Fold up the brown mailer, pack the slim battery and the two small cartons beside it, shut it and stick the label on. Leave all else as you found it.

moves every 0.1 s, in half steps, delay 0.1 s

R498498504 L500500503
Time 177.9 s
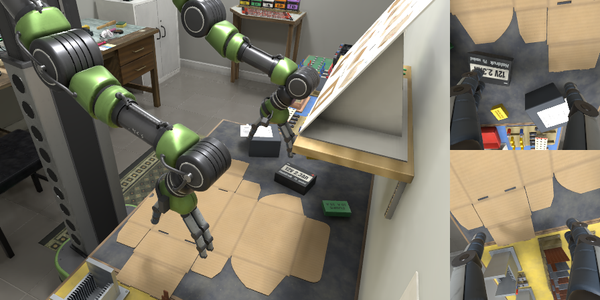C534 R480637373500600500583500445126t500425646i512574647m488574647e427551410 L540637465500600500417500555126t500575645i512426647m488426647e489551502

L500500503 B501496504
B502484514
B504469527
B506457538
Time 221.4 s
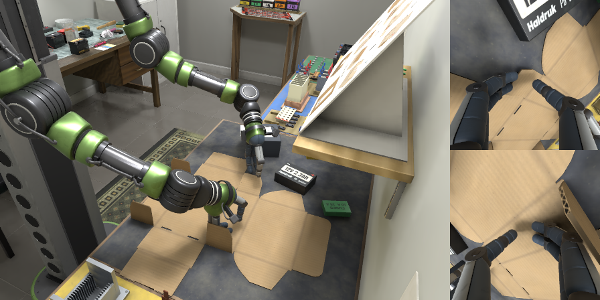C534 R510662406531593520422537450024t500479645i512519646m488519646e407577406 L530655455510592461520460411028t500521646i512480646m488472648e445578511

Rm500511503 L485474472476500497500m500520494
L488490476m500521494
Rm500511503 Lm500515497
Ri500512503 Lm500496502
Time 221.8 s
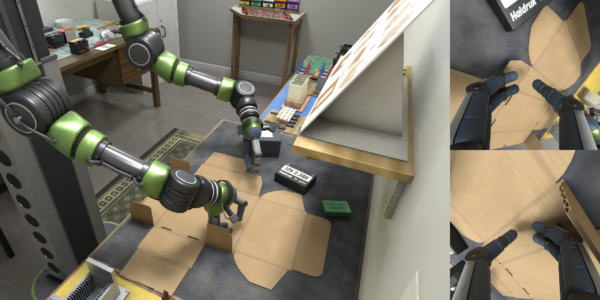C534 R510662406531593520422537450024t500479645i512519647m488519647e407577406 L527649451511587451518450415020t500521646i512480646m488487644e441580512

Ri500513503 Lm500490504
Rm500513503 Lm500490503
Ri500514503
Lm500497501
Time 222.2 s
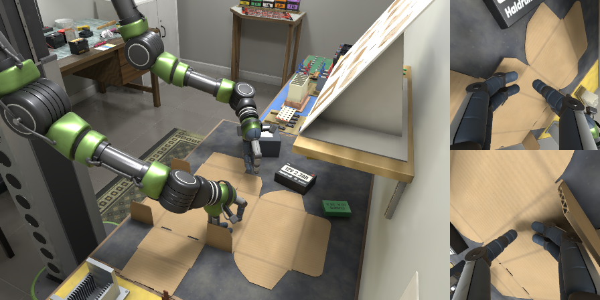C534 R510662406531593520422537450023t500479645i512519647m488519647e406577406 L527649450511586450519448416022t500521646i512480646m488483646e441580512

L505508511
Rm500513503 L512518528m500499500
Ri500514503 L518530543
L520544549503500500500
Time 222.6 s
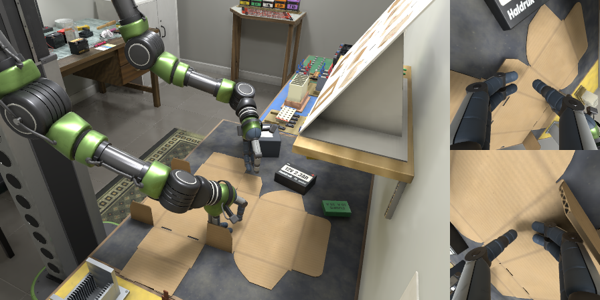C534 R510662406531593520422537450024t500479645i512519646m488519646e407577406 L528650452511586449519448416024t500521646i512480646m488480647e442580512

L519554541
L512566528
L507560510
L499544496
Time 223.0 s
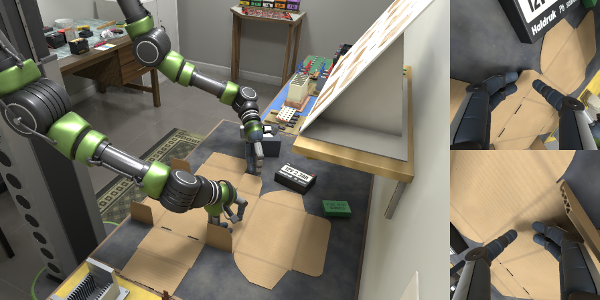C534 R511662406531593520422537450025t500479645i512520646m488520646e407577406 L531657458511586450519449416024t500521646i512480646m488480646e448577513

L495524486
Rm500513504 L493510480
L493498480
Ri500514504 L495486482
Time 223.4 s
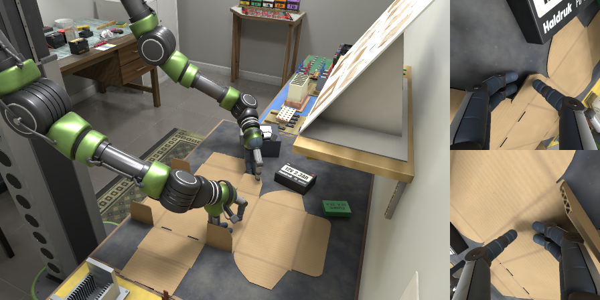C534 R511662406531593520422537450024t500479645i512520646m488520646e407577406 L530662457511586451519449416024t500521646i512480646m488480646e451576512

L496474483
L492466481
L491464477
L489466471
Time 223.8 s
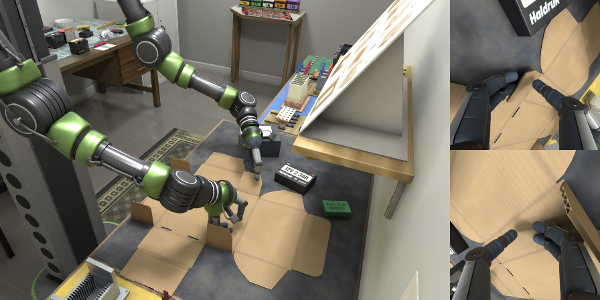C534 R511662406531593520422537450025t500479645i512520646m488520647e407577406 L529658454511586451519449416024t500521646i512480646m488480647e447578511

L487470468
L486472463
L483476455501500502500
L483480451506500501500m500502500
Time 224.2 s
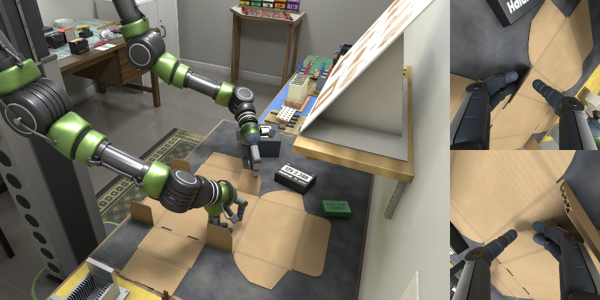C534 R511662406531593520422537450025t500479645i512520647m488520647e407577406 L526652449511586451519450416025t500521646i512480646m488479647e442579511

L480488443511500502500
L478498437517500503500
L476510434518500505500
L478522437516500506500m500503499
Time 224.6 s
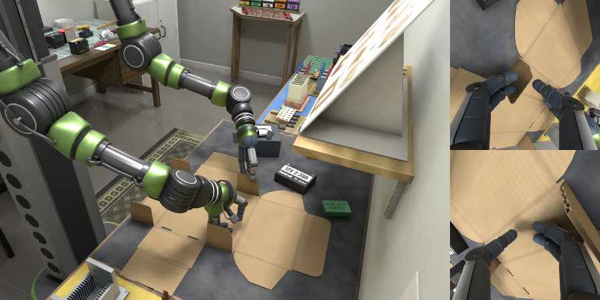C534 R511662406531593520422537450024t500479645i512520647m488520647e407577406 L523650440510589455519454413025t500521646i512480646m488479647e439580509

L481532445512500504500
L484542457
L487544468
L490544475
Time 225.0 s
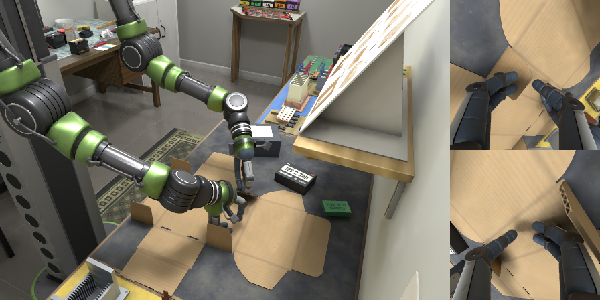C534 R511662406531593520422538450024t500479645i512520647m488520647e407577406 L520653431508592463520462410024t500521646i512480646m488480646e440579505

L493540483
L495534489
L498526494
Lm500500501
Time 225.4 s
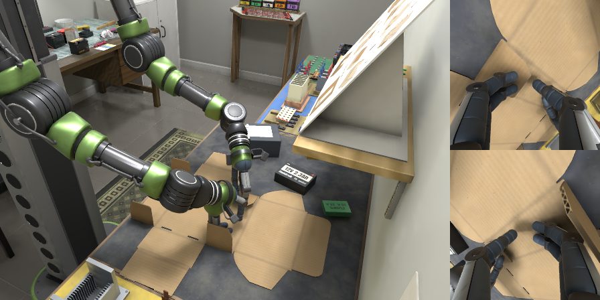C534 R511662406531593520422537450024t500479645i512520647m488520647e407577406 L518659427508593463520462410023t500521646i512480646m488482646e442578502

Lm500499501
hold
Lm500497502
hold
R494518502 L501506502m500496502
R494506502 L501488509m500495502
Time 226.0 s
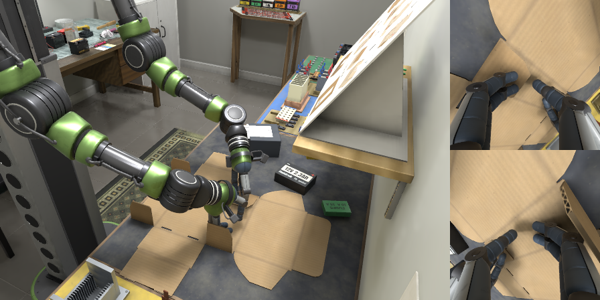C534 R511662406532593520422538450025t500479645i512520647m488520647e407577406 L518660427508593463520462410023t500521646i512480646m488483646e443578502

R495490503 L502466516
R496462505 L499436530m500495501
R496432508 L494412541500500500500
R496408512i500503500m500501500 L495416538506508501500
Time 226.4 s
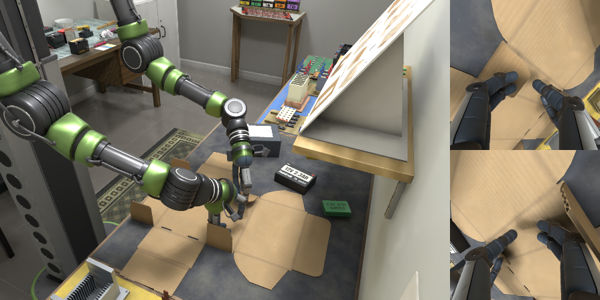C534 R511658406531593520422537450036t500479645i512532650m488531650e403578407 L518652430508593463520462410025t500521646i512480646m488478647e438580506

R494402512i500491497m500491497 L501432529511516502500m500501500
R473424510495496496500i500488497m500489497 L511452522518526502500m500503499
R445454505488492494500 L519466516524534503500
R413476502479486488500i500495499m500496499 L520474515527540503500
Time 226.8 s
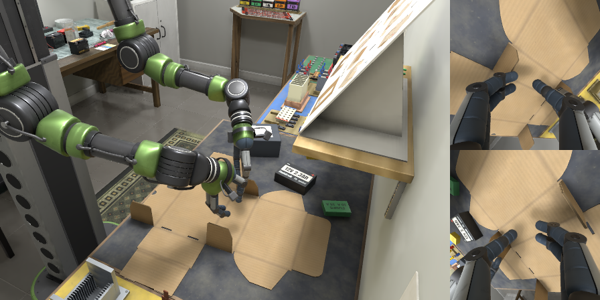C534 R507644407532593519424537447027t500479645i512523647m488522647e395581410 L519642434504595470509470405024t500521646i512480646m488479647e439580506

R394486502472482481500m500498499 L520478515528542505500
R381488505468478479500 L517482517528544505500
R381490508465476478500 L515486518528544505500
R386490509463476479500 L515490518527546503500
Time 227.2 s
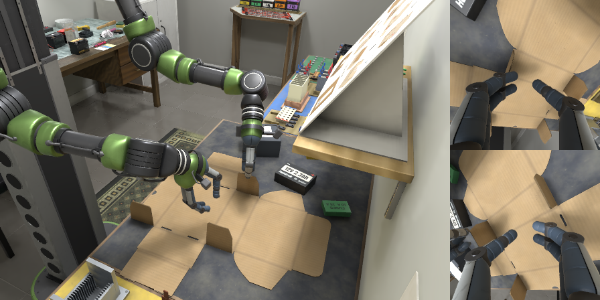C534 R492642407540591509432536436025t500479645i512521647m488520647e379584413 L522640436497598483490483402024t500521646i512480646m488480647e447577502

R392492510462478480500 L518496519525544504500
R398492511462478480500 L518504519521538502500
R400490511460478482500 L517512520517528503500
R402490513460478482500 L510512515510518500500
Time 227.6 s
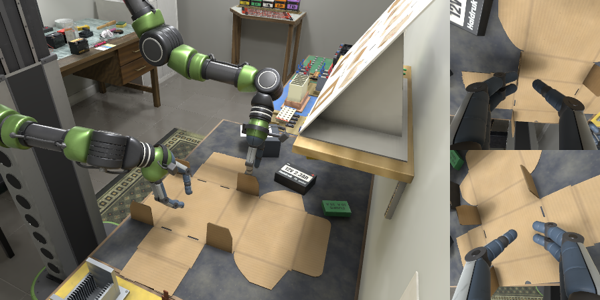C534 R475640407550587496445528421025t500479645i512521647m488520646e358583418 L524639439493600497467495406024t500521646i512480646m488480647e457571497

R400492514458480483500
R399498517458480483500
R399504517459482487500
R411516516467486491500
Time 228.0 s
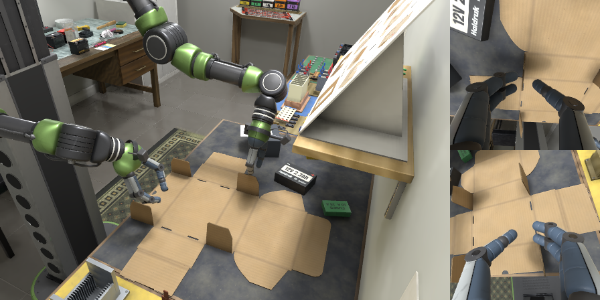C534 R459639409559579484457514411025t500479645i512521647m488520646e340578421 L525640440493600501462498408024t500521646i512480646m488480647e461569495

R429528513475490496500
R455526509
R477518509
hold
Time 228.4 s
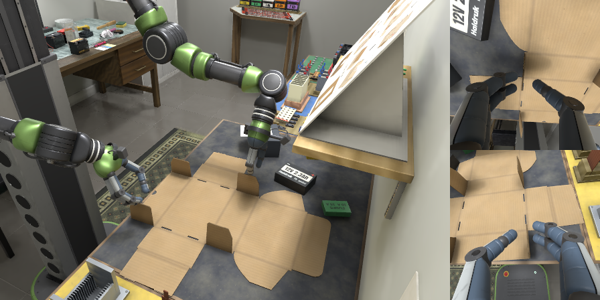C534 R449642410563574477462503407025t500479645i512521647m488520646e328573421 L525640440493600501462498408024t500521646i512480646m488480647e461568495

hold
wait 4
R499502506 L498500504
hold
hold
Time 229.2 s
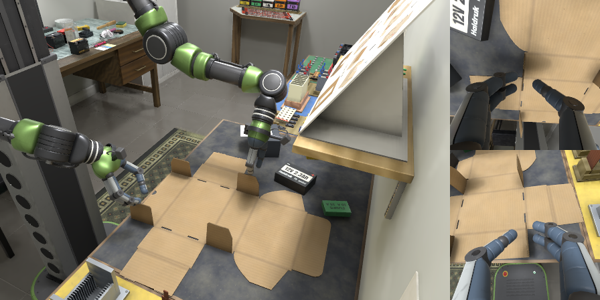C534 R448642410563574477462503407025t500479645i512521647m488520646e327572421 L525640440493600501462498407024t500521646i512480646m488480647e461569495

hold
R500516507 L500516503500500503500
R502532506 L501532504500500507500
R502544506 L501544504500500510500
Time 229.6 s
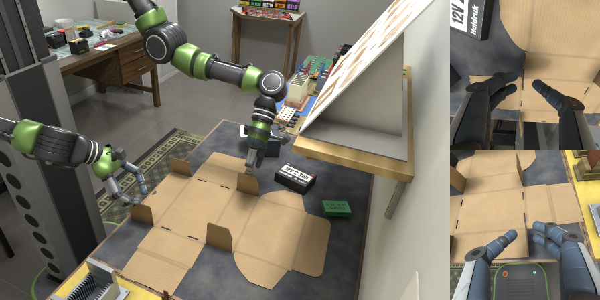C534 R448643410563574477462503407025t500479645i512521647m488520646e327572421 L525641440492600501462498407024t500521646i512480646m488480647e461569495

R502548506 L502548503
R501550504 L502550503500500507500
R501548504 L502548503500500507500
R499536506 L501534504
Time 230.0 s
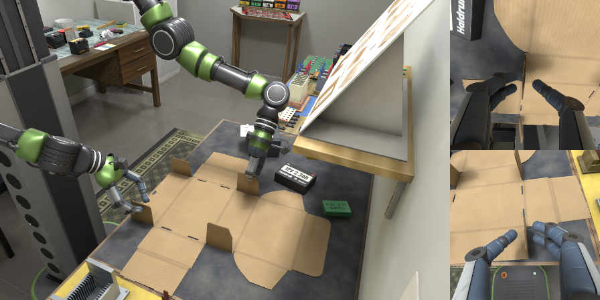C534 R448651409563574477462503407025t500479645i512521647m488520646e329574421 L525648441487599501462496407024t500521646i512480646m488480647e466565493

hold
hold
Rt500504500i500495499m500496500 Lt500495500i500504500m500504500
Ri500494499m500495500 L500502503i500505500m500505500
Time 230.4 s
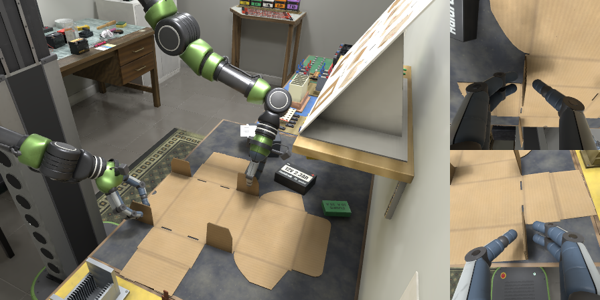C534 R448654409563574477462503407025t500479645i512521647m488520646e331574421 L525651441485599501462496407024t500521646i512480646m488480647e470561492

Rt500504500i500494500 Lt500495500m500505500
Rt500504500i500495500m500495500 Lt500494500i500505500m500505500
Rt500504500i500496500m500495500 Lt500495500i500505500m500505500
Rt500504500i500495500m500495500 Lt500494500i500505500m500505500
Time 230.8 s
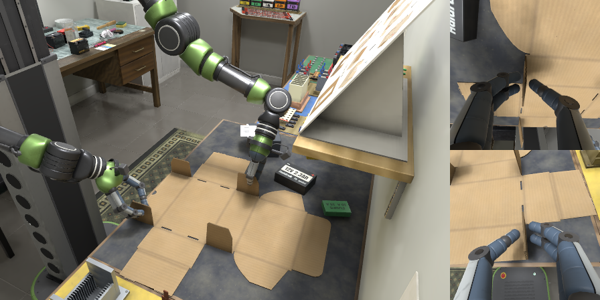C534 R448654409563574477462503407013t500484645i512514647m488514646e331575421 L525652441485599501462496407011t500514646i512486647m488486647e470561492

Rt500504500i500495500m500495500 Lt500494500i500505500m500505500
Rt500504500i500495500m500495500 Lt500494500i500505500m500505500
Rt500504500i500495500m500495500 Lt500495500i500505500m500505500
Rt500504500i500495500m500495500 Lt500499500i500501500m500501500
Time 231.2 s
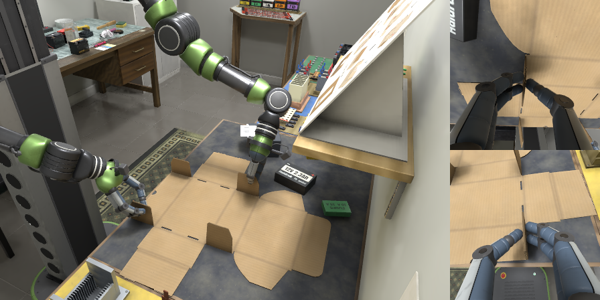C534 R448654409563574477462503407003t500489645i512509647m488509647e331575421 L525651441486599501462496407001t500508646i512491647m488491647e470561492

Rt500502500m500496500 Lt500490495i500507497m500507497
Rt500508496i500494497m500494497 Lt500482489i500514493m500514493
Rt500517491i500488493m500488493 Lt500476485i500519490m500519490
Rt500523486i500483490m500483490
Rt500521488 Lt500478487
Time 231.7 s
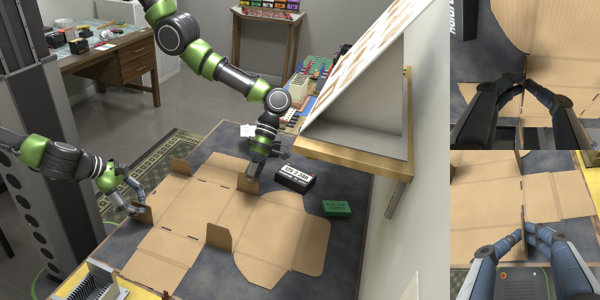C534 R448654409563574477462503407000t500491645i512506646m488506646e331575421 L525652441485599501462496407000t500506645i512492646m488492647e470561492

Rt500521488i500483491m500483491
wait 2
R502504506 L500506503
R502508506501500502500 L497508502499500498500
R508504504503498508500 L491504504495500489500
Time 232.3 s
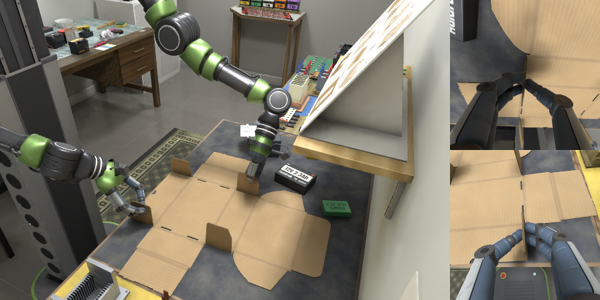C534 R448654409563574476462502407000t500492644i512506646m488506646e331575421 L525652441486599501462496407000t500506645i512492646m488492646e470561492

R513500501507498517500 L483498507491500477500
R520494498508500526500 L474494511487500468500
R525492494509500530500 L466490514484500460500
R529492492510500532500 L463490516483498455500
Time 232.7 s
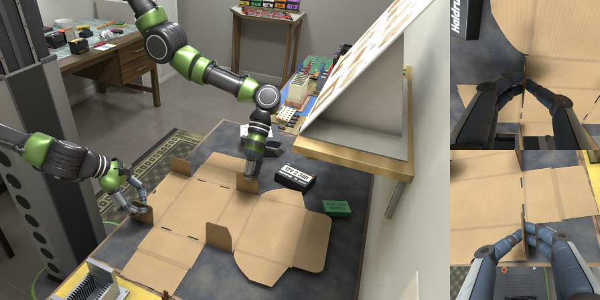C534 R449654409556580480463503407000t500492644i512506646m488506646e334576422 L524651441498600497462496408000t500506645i512492646m488492646e461568496

R530492491511500534500 L460492516482498454500
R530494491511500534500 L458494517482498454500
R532496490511500534500 L458498517482500454500
R533498491511500534500t500520489i500484492m500481490 L457500518482500454500
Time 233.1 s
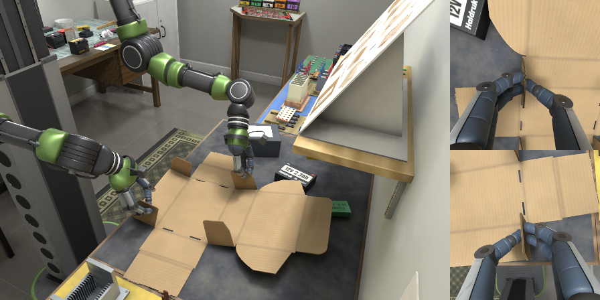C534 R453653408541590485463502407000t500492644i512505645m488508646e342579421 L519649443523597488462497408000t500506645i512491647m488493645e440579505

R530498491511500534500 L460500516482500454500i500521489
R530500491511500534500 L458504517482500454500m500516493
R532502490511500534500 L458508517482500454500
R533506491513502535500 L458512517481500452500
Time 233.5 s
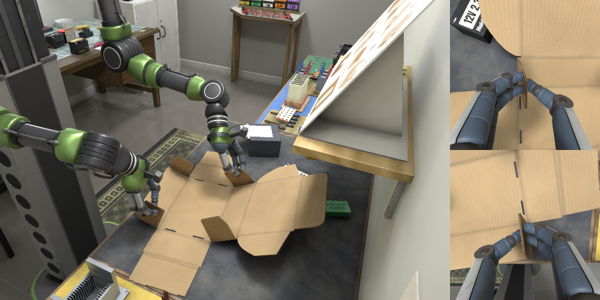C534 R457652406525596491463501407000t500492644i512505645m488508646e355582419 L514648445546586479462499408000t500507645i512491647m488493645e423583513

R533510491513502535500 L460516516482500454500
R527512493510502527500 L467516516485498462500
R518512495505500518500
L490514510496500488500
